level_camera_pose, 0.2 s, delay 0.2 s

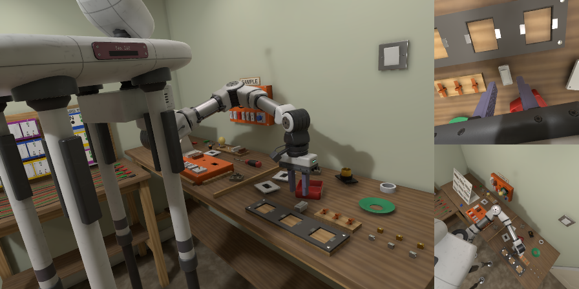R 213 390 773, 0 100 0, -63 0 77, 36. Base. Camera 465, -3 26 96, 99 13 0
R553598443500600500437500577036 B500500500

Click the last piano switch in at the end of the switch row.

R554599443500600499436500577036
